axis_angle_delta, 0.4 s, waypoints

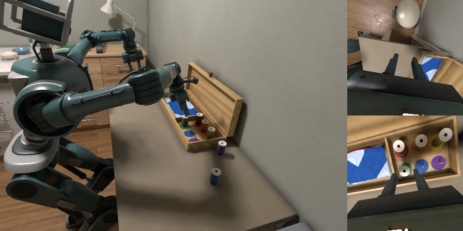R 550 -72 901, 34 0 -94, 1 -100 1, 45. L 386 301 968, 17 0 -98, 98 0 17, 36. Base. Camera 230 -833 1354, 29 81 -51, 95 -30 5

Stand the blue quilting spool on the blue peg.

right position: -0.8 -12.4 0.8; rotation: 0.09 0.07 -0.99 1.7; gripper: 4.8
left position: 0.0 0.0 0.0
base: 0.0 0.0 0.0
